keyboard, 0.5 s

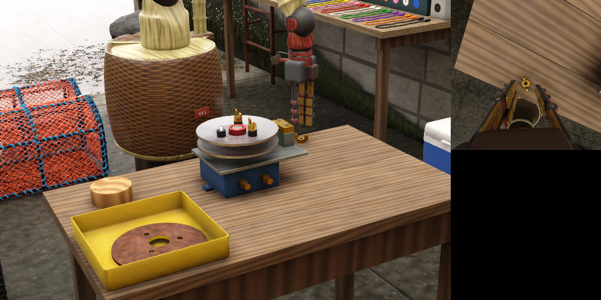R 185 661 1842, 0 100 -1, -58 0 -81, 39. Base. Camera 727, -2 37 93, 100 4 0

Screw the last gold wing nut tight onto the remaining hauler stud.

> f6 s1 e1 x5
